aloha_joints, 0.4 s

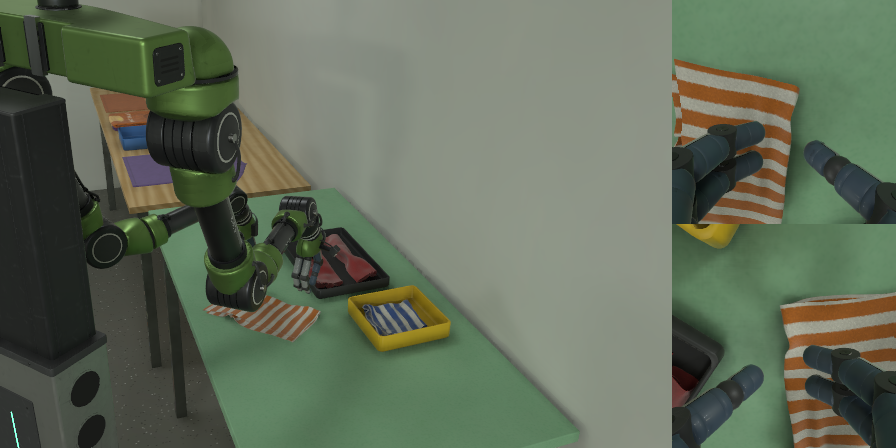R joints -12 16 82 -6 -62 -170, 614 -116 83, -5 0 -100, -100 -5 5, 28, tips 0 -23 146, 12 22 147, -12 22 146. L joints -18 15 84 -15 -64 -155, 593 78 82, -5 0 -100, 100 8 -5, 27, tips 0 23 146, 12 -22 146, -12 -22 147. Torso joints 757. Base. Camera -765 -952 1014, 79 44 -43, 50 -87 3
[-0.316, 0.254, 1.467, -0.261, -1.125, -2.705, 0.22, 0.000, 0.023, 0.146, 0.012, -0.022, 0.146, -0.012, -0.022, 0.147, -0.213, 0.276, 1.439, -0.109, -1.074, -2.961, 0.22, 0.000, -0.023, 0.146, 0.012, 0.022, 0.147, -0.012, 0.022, 0.146, 0.757, 0.000, 0.000, 0.000]

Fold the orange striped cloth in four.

[-0.335, 0.357, 1.346, -0.338, -1.150, -2.477, 0.22, 0.000, 0.023, 0.146, 0.012, -0.022, 0.146, -0.012, -0.023, 0.147, -0.187, 0.301, 1.427, 0.002, -1.096, -2.921, 0.29, 0.000, -0.027, 0.146, 0.012, 0.027, 0.147, -0.012, 0.027, 0.146, 0.757, 0.000, 0.000, 0.001]
